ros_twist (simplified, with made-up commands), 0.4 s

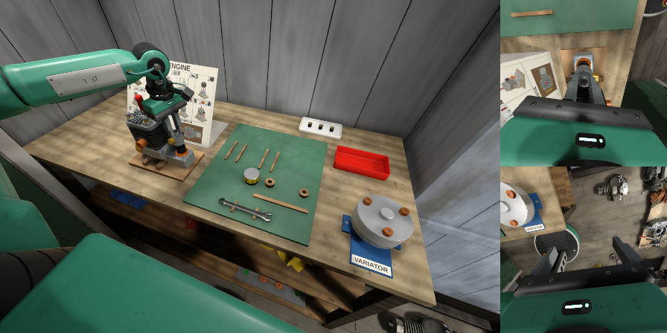R 397 -423 254, 0 0 -100, 0 -100 0, 110. L 524 447 160, 1 0 -100, -97 22 -1, 21. Base. Head 22 46. Camera 128 30 548, 64 26 -73, 37 -93 0

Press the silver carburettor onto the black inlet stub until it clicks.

right_twist: {linear: {x: 0.000, y: 0.000, z: 0.000}, angular: {x: 0.00, y: 0.00, z: 0.00}}
right_gripper: {position: 0.110}
left_twist: {linear: {x: 0.000, y: 0.001, z: -0.004}, angular: {x: 0.03, y: 0.02, z: 0.38}}
left_gripper: {position: 0.000}
cmd_vel: {linear: {x: 0.000, y: 0.000}, angular: {z: 0.000}}
head: {pan: 0.00, tilt: 0.00}
